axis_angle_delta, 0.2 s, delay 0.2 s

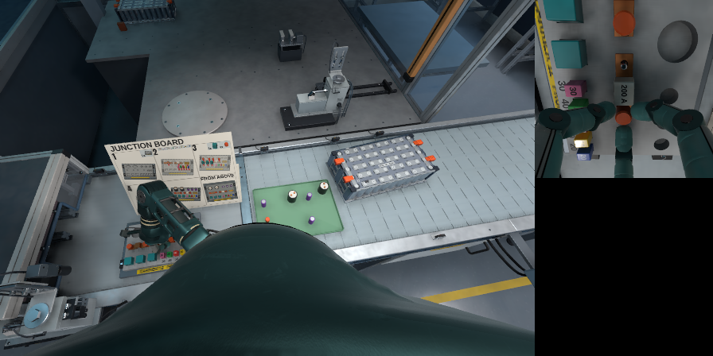R 329 323 59, 0 0 -100, 91 -41 0, 19, tips 0 -19 152, 15 9 152, -15 9 151. Base. Camera 96 -5 855, 50 -4 -87, -8 -100 0

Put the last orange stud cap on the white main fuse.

position: 0.4 -2.7 1.9; rotation: 0.01 0.00 -1.00 9.6; gripper: 2.3; thumb: 0.0 -0.1 0.0; index: 0.3 0.1 0.0; middle: -0.1 0.0 0.0
base: 0.0 0.0 0.0
